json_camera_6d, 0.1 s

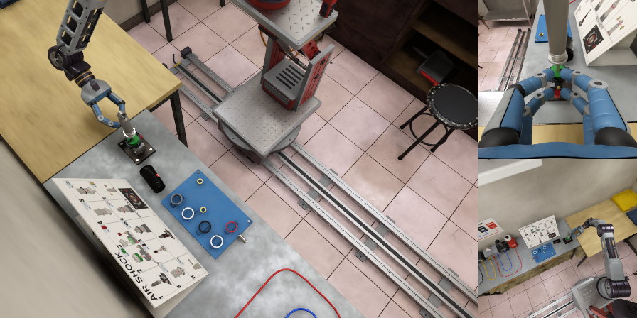R -394 -124 1141, 57 78 26, -71 62 -34, 8, tips 18 -12 147, 18 12 147, -18 12 147, -18 -13 147. Base. Camera 1907, 6 -43 -90
{"arm": {"position": [-0.394, -0.124, 1.141], "rotation": [0.426, -0.010, -0.905, -0.706, 0.622, -0.340], "gripper": 0.008, "thumb": [0.018, -0.012, 0.147], "index": [0.018, 0.012, 0.147], "middle": [-0.018, 0.012, 0.147], "ring": [-0.018, -0.013, 0.147]}, "base": [0.000, 0.000, 0.000]}

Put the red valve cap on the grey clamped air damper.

{"arm": {"position": [-0.388, -0.118, 1.139], "rotation": [0.426, -0.010, -0.905, -0.706, 0.621, -0.340], "gripper": 0.008, "thumb": [0.018, -0.012, 0.147], "index": [0.018, 0.012, 0.147], "middle": [-0.018, 0.006, 0.145], "ring": [-0.018, -0.007, 0.145]}, "base": [0.000, 0.000, 0.000]}
